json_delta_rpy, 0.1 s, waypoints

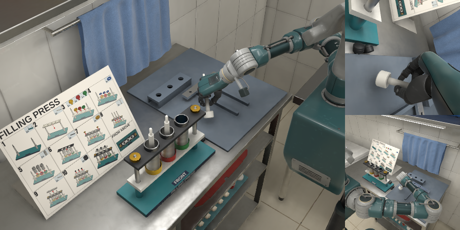R 493 -93 81, 19 -16 -97, 67 75 0, 2, tips 16 35 124, 17 59 125, 7 45 63, -10 44 56, -22 42 51. Base. Camera -121 808 1036, 48 -55 -68, -76 -65 -1

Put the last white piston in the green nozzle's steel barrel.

{"arm": {"position": {"x": 0.1, "y": 0.5, "z": 2.3}, "rotation": {"roll": -5.8, "pitch": -6.2, "yaw": 0.3}, "grip": 0.01, "thumb": {"thumb_x": 2.5, "thumb_y": 15.9, "thumb_z": -5.9}, "index": {"index_x": 1.9, "index_y": -15.4, "index_z": -6.0}, "middle": {"middle_x": 0.0, "middle_y": 0.1, "middle_z": 0.0}, "ring": {"ring_x": -0.1, "ring_y": 0.2, "ring_z": -0.2}, "little": {"little_x": 0.7, "little_y": -0.9, "little_z": 0.2}}, "base": {"forward": -0.1, "left": 0.0, "turn_left": 0.0}}
